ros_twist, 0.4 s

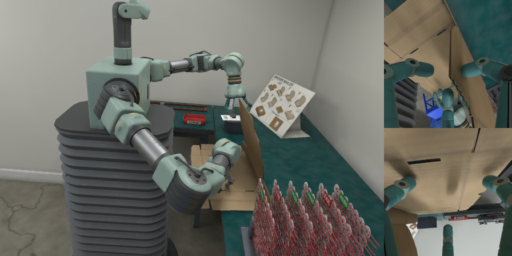R 392 -73 40, -4 63 -78, -84 40 37, 108, tips 0 -60 147, 55 32 147, -55 32 147. L 490 159 204, 15 -21 -97, 99 6 14, 43, tips 0 29 132, 26 -15 132, -25 -15 132. Base. Camera 267 -1028 661, 2 91 -41, 100 1 7

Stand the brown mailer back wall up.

right_twist: {linear: {x: 0.000, y: 0.000, z: 0.001}, angular: {x: 0.01, y: 0.00, z: -0.02}}
right_gripper: {position: 0.117}
right_thumb: {thumb_x: 0.000, thumb_y: -0.006, thumb_z: -0.004}
right_index: {index_x: 0.000, index_y: 0.000, index_z: 0.000}
right_middle: {middle_x: 0.000, middle_y: 0.000, middle_z: 0.000}
left_twist: {linear: {x: -0.086, y: 0.019, z: -0.055}, angular: {x: 0.00, y: 0.03, z: -0.23}}
left_gripper: {position: 0.042}
left_thumb: {thumb_x: 0.000, thumb_y: 0.001, thumb_z: 0.003}
left_index: {index_x: 0.000, index_y: 0.000, index_z: 0.000}
left_middle: {middle_x: 0.000, middle_y: 0.000, middle_z: 0.000}
cmd_vel: {linear: {x: 0.000, y: 0.000}, angular: {z: 0.000}}
